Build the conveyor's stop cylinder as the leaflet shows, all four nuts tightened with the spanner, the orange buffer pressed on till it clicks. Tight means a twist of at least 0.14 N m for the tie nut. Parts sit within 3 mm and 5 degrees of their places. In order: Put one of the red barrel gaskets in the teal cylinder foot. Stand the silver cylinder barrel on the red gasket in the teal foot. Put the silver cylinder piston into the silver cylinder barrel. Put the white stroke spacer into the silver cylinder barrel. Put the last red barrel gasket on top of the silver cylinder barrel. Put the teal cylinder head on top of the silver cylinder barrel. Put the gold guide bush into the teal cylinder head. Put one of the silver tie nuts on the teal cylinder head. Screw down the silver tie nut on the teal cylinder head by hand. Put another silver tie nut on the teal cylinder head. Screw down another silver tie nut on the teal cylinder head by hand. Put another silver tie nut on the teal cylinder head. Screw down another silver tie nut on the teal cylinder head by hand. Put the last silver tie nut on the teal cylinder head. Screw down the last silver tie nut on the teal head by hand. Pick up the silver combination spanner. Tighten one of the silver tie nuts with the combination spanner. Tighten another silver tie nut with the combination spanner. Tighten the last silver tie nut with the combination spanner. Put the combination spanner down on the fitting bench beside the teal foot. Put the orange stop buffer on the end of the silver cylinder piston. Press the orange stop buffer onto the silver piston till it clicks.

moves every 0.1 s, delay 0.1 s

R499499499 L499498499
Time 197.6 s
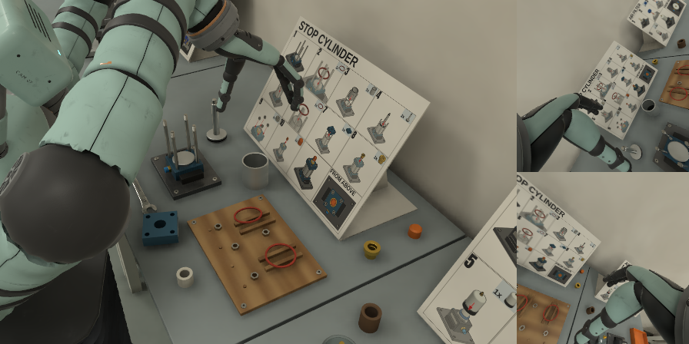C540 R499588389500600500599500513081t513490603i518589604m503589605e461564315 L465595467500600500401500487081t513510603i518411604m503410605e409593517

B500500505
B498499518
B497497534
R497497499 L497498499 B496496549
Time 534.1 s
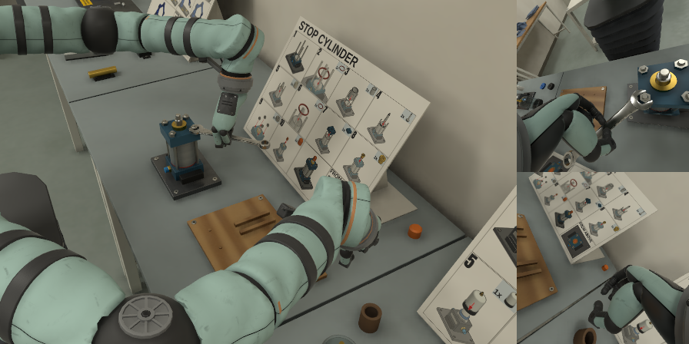C540 R537647371500600500568500573006t515526591i515553592m506536562e475588298 L485643445506593536528464589003t514473591i515453591m505462553e423597474

L502494497
L502492497
L502491498
L501490498
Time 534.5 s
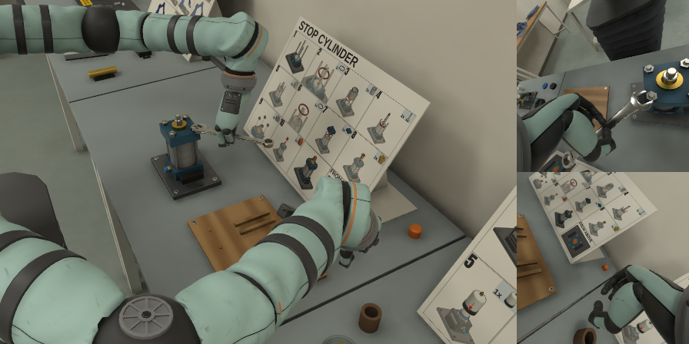C540 R537647371500600500568500573006t515526591i515553592m506536562e475588298 L486641444506593536528464589003t514473591i515453591m505462553e425595471

L496490495500502499500
L491492493501505498500
L486493491503508497500
L482492489503510497500
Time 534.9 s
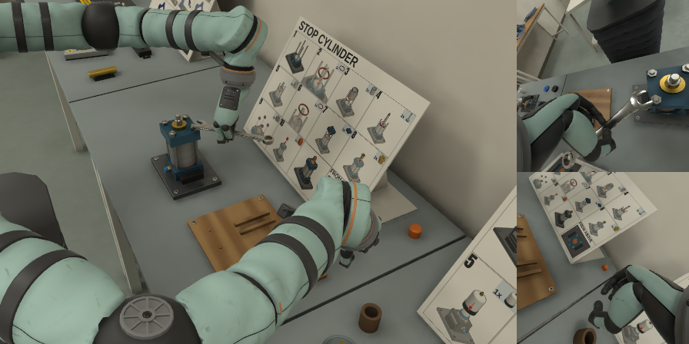C540 R537647371500600500568500573006t515526591i515553592m506536562e475588298 L484637441511592537533461586003t514473591i515453591m505462553e424595474

L479493488503511496500
L477495489503511496500
L477497492503511497500
L479498494502509498500
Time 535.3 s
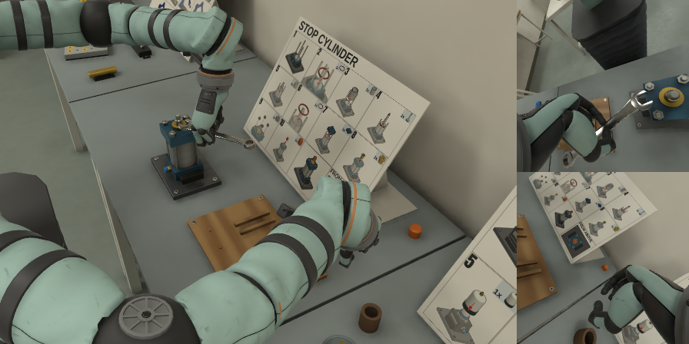C540 R537647371500600500568500573006t515526591i515553592m506536562e475588298 L476635436522589539543455579003t514473591i515453591m505462553e421595479

L484499496501506498500
L490499498501504499500
L495499500
L497499500
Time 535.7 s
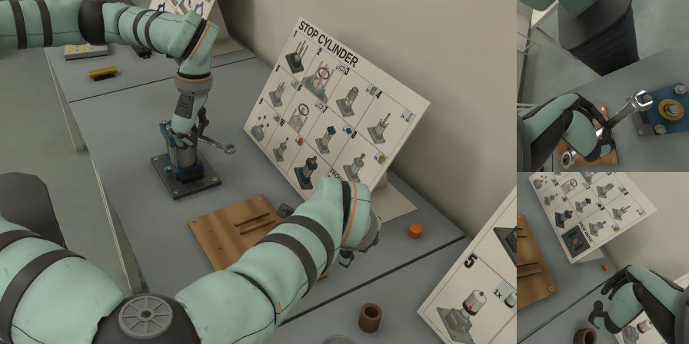C540 R537647371500600500568500573006t515526591i515553592m506536562e475588298 L471635435528588539548452574003t514473591i515453591m505462553e419596481

hold
hold
L499501501500499500500
L499504502500497501500
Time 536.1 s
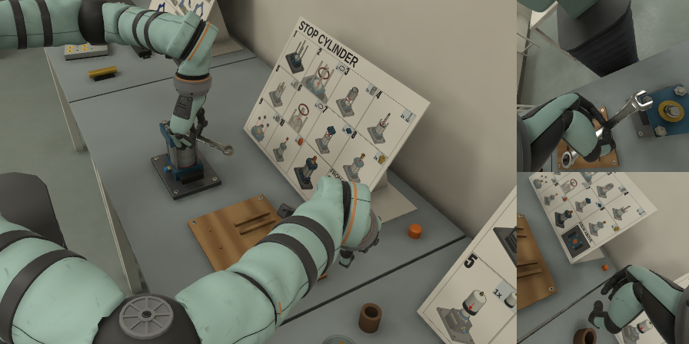C540 R537647371500600500568500573006t515526591i515553592m506536562e475588298 L471636435527588539548452574003t514473591i515453591m505462553e419596481

L499506502500496501500
L499506502500496500500
L499504502
L499501501
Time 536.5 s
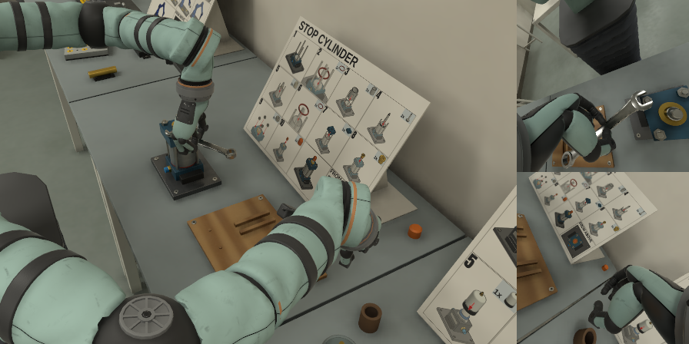C540 R537647371500600500568500573006t515526591i515553592m506536562e475588298 L471639436524588540544453576003t514473591i515453591m505462553e419598481

L498501501
L498502500
L498501500
L498501501
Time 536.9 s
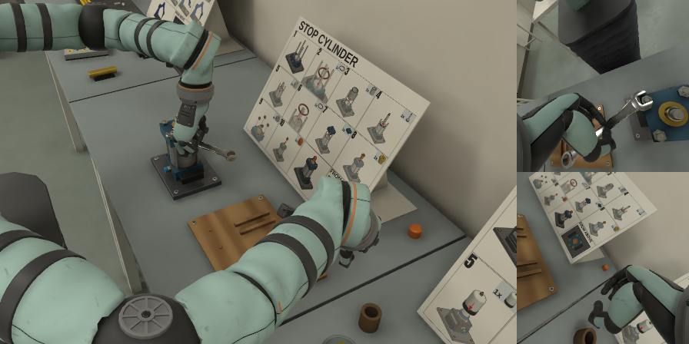C540 R537647371500600500568500573006t515526591i515553592m506536562e475588298 L471640436525588540544453576003t514473591i515453591m505462553e418599481

L499501501
L500500501
L500499502
hold
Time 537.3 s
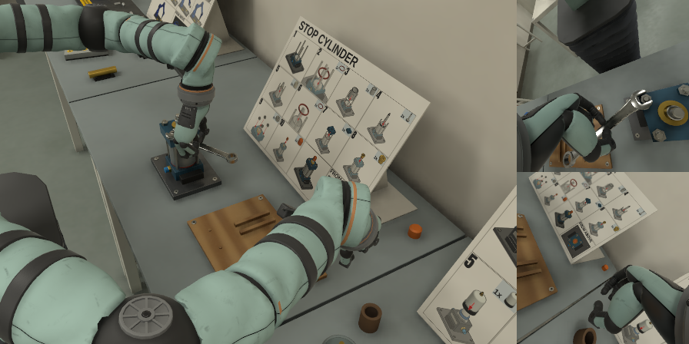C540 R537647371500600500568500573006t515526591i515553592m506536562e475588298 L471641436525588540545453576003t514473591i515453591m505462553e418599481

L499499501499500501500
L500499502498500502500
L500499503497498503500
L500500502497498504500
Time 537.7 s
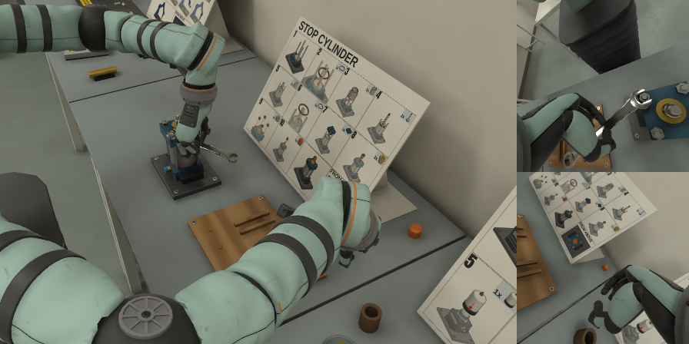C540 R537647371500600500568500573006t515526591i515553592m506536562e475588298 L472641437521590538545456578003t514473591i515453591m505462553e418599481

L498501500496502505500
L495500498496505505500
L496500500496501504500
L499500503497497503500
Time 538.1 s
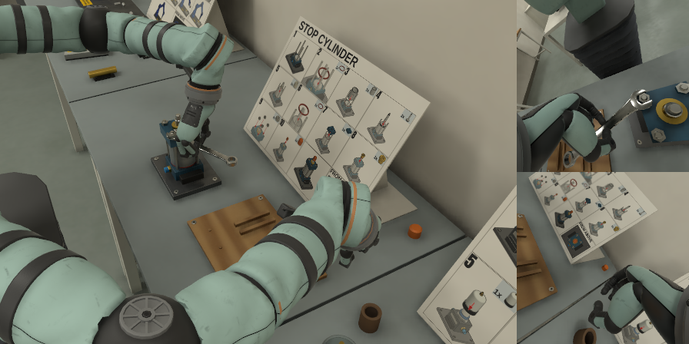C540 R537647371500600500568500573006t515526591i515553592m506536562e475588298 L471643437514594532549465580003t514473591i515453591m505462553e419600480

L498500502498498503500
L497499500499500502500
L497498500499501501500
hold
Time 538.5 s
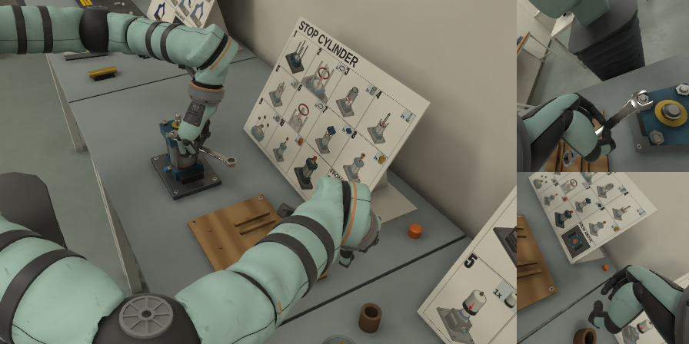C540 R537647371500600500568500573006t515526591i515553592m506536562e475588298 L470643437512595530550468580003t514473591i515453591m505462553e419600480

hold
hold
hold
hold
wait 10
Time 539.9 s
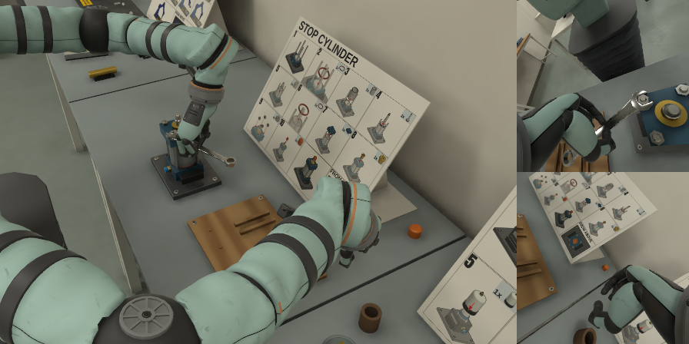C540 R537647371500600500568500573006t515526591i515553592m506536562e475588298 L470643437512595530550468580003t514473591i515453591m505462553e419600480

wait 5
Lt502493497
hold
hold
hold
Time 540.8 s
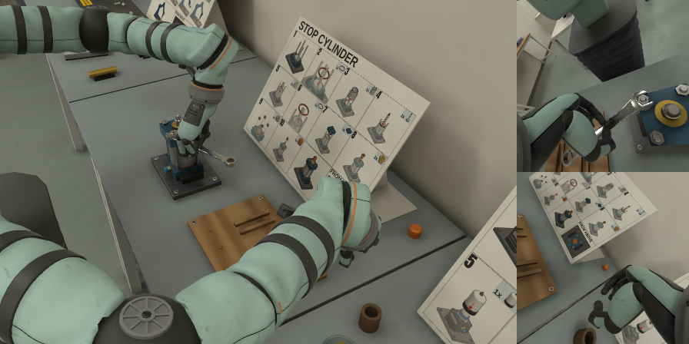C540 R537647371500600500568500573006t515526591i515553592m506536562e475588298 L470643437512595530550468580003t514473591i515453591m505462553e419600480

hold
hold
hold
hold
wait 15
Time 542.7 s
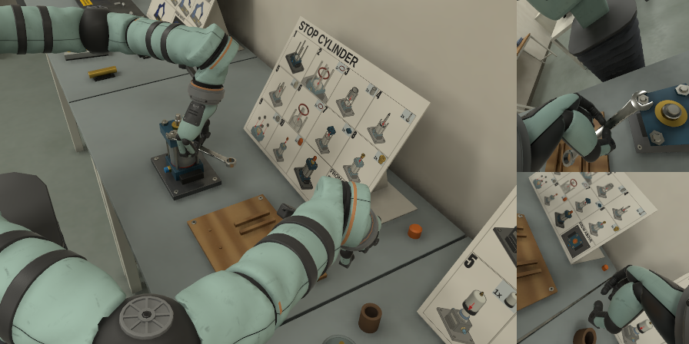C540 R537647371500600500568500573006t515526591i515553592m506536562e475588298 L470643437512595530550468580003t514473591i515453591m505462553e419600480

hold
hold
hold
hold
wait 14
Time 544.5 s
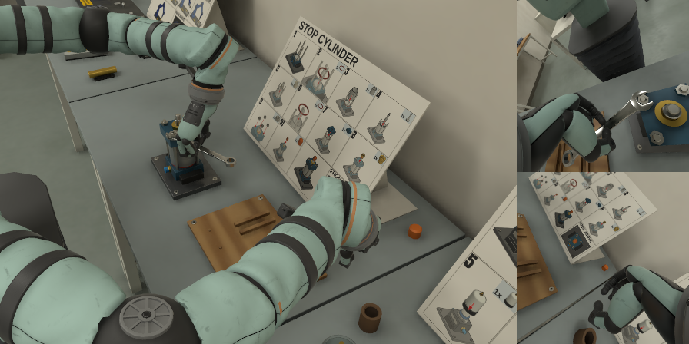C540 R537647371500600500568500573006t515526591i515553592m506536562e475588298 L470643437512595530550468580003t514473591i515453591m505462553e419600480

hold
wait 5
L498499500500501499500
L495499497500508499500
L491498494500515500500
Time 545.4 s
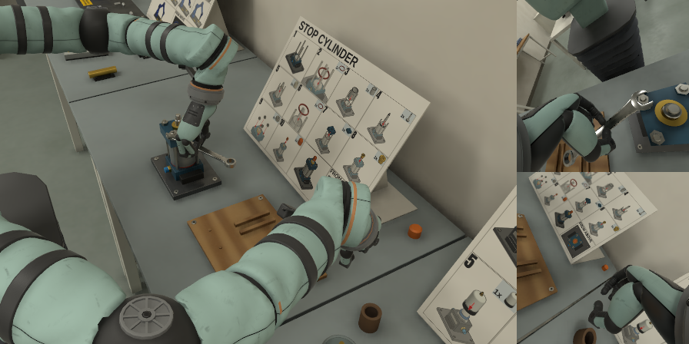C540 R537647371500600500568500573006t515526591i515553592m506536562e475588298 L469643436515595529557468576003t514473591i515453592m505462553e419600480

L489498493500518500500
L489498493500517500500
L493498497500510500500
hold
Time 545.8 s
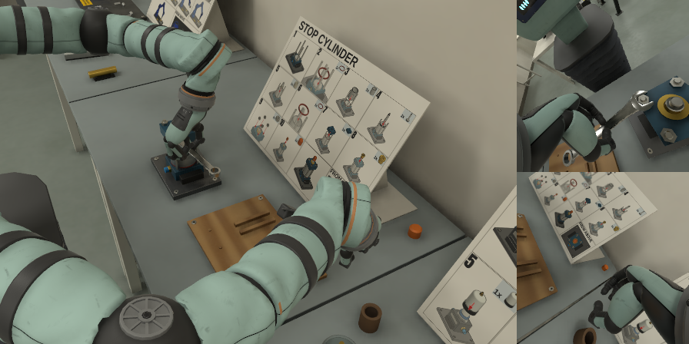C540 R537647371500600500568500573006t515526591i515553592m506536562e475588298 L467643433520594526571468563003t514473591i515453592m505462553e420600479

hold
L494499498500508500500
L489499495500516500500
L487498495500518500500
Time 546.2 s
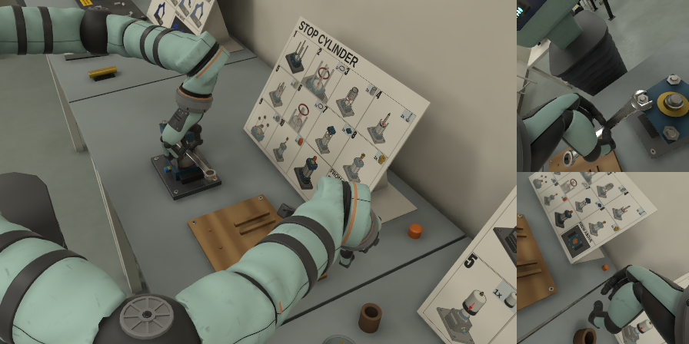C540 R537647371500600500568500573006t515526591i515553592m506536562e475588298 L464643432524594522580468551003t514473591i515453592m505462553e420600479

L488498496500517500500
L492498498500510501500
L496498500500503501500
hold
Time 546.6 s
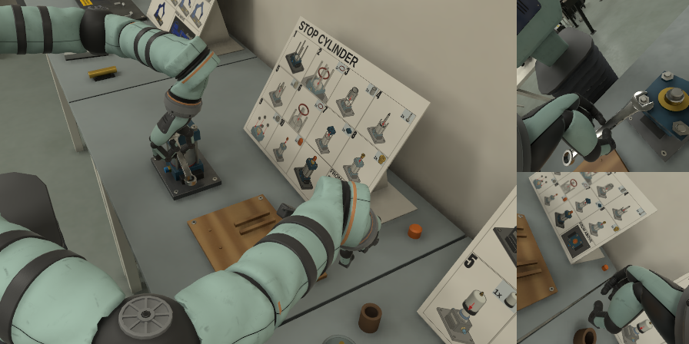C540 R537647371500600500568500573006t515526591i515553592m506536562e475588298 L462643431526595519586468540003t514473591i515453592m505462553e420600479

hold
L494499499500508500500
L489499498500516500500
L486498499499518500500
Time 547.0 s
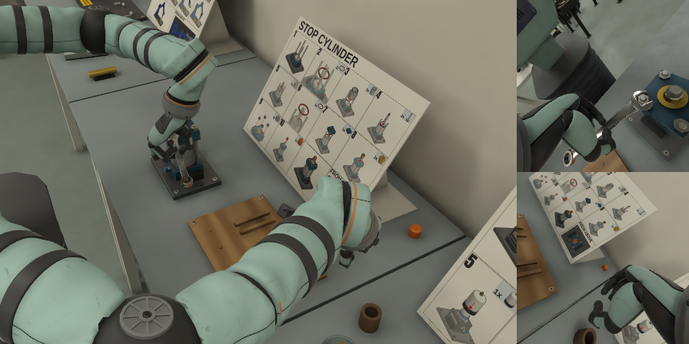C540 R537647371500600500568500573006t515526591i515553592m506536562e475588298 L460643430528595516590468529003t514473591i515453592m505462553e420600479

L487498499499517500500
L492498500500510500500
hold
hold
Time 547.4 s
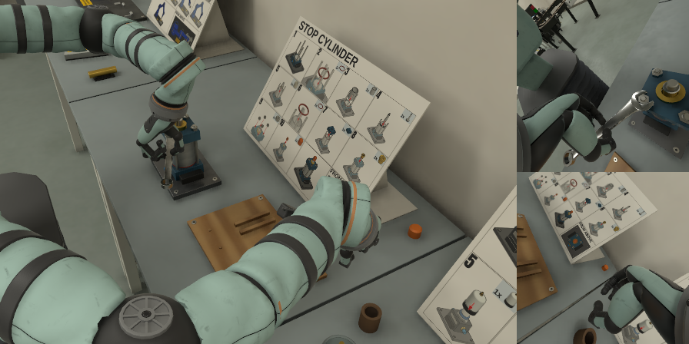C540 R537647371500600500568500573006t515526591i515553592m506536562e475588298 L457643430530595510594468514003t515473591i515453592m505462553e419599480

L494499501500507500500
L490499501500512500500
L492498501500508500500
hold
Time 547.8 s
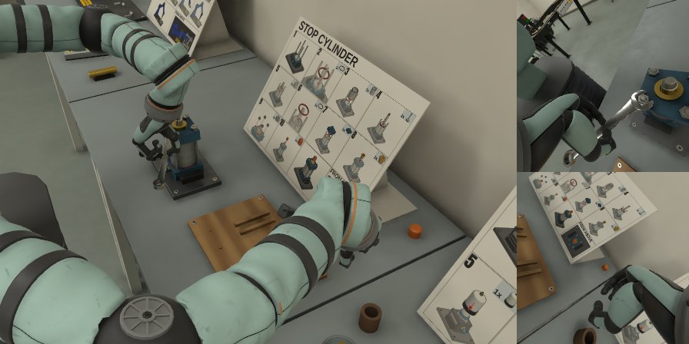C540 R537647371500600500568500573006t515526591i515553592m506536562e475588298 L455643430531595507595468503003t515473591i515453592m505462553e419599481

hold
hold
L495498500500505500500e500495502
L493498501500509500500e500492504
L494498501e500495503
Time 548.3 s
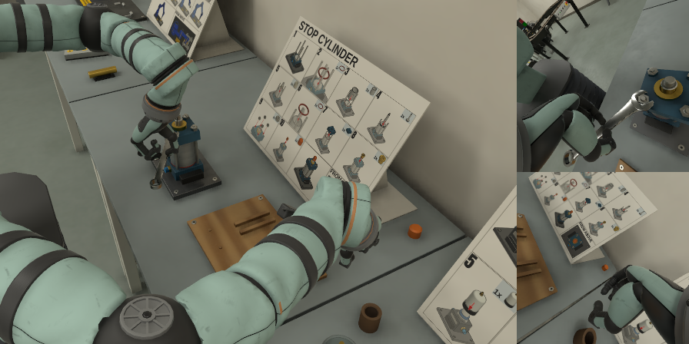C540 R537647371500600500568500573006t515526591i515553592m506536562e475588298 L454643430532595505595468496003t515473591i515453592m505462553e419597481

L496498500500502500500e500498501
hold
hold
L495498501500503500500
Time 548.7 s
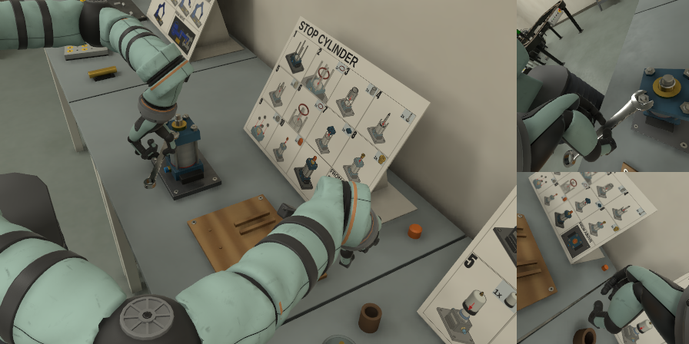C540 R537647371500600500568500573006t515526591i515553592m506536562e475588298 L453643430532595504595469495003t515473591i515453592m505462553e419597482

L493498501500507500500
hold
L497499501500502500500
hold
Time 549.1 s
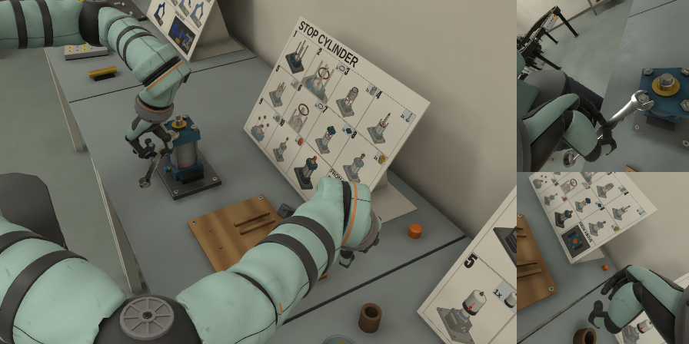C540 R537647371500600500568500573006t515526591i515553592m506536562e475588298 L452643430532595502594469488003t515473591i515453592m505462553e418597482

hold
L495498501500503499500
L493498502500507499500
L494498502500505500500e499497502
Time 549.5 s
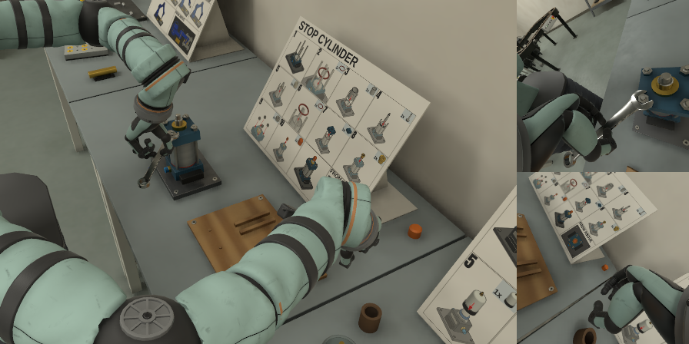C540 R537647371500600500568500573006t515526591i515553592m506536562e475588298 L451643430533595501593468484003t515473591i515453592m505462553e418597483

Le500497501
hold
hold
L496498501499503500500
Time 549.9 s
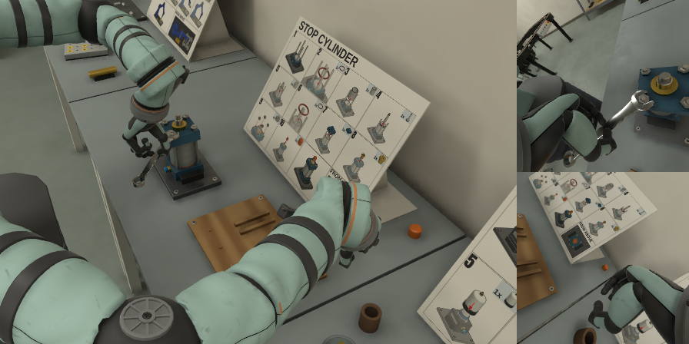C540 R537647371500600500568500573006t515526591i515553592m506536562e475588298 L451643431532595500593468481003t515473591i515453592m505462553e418596483

L494498502499506500500
L495498501500504500500
hold
hold
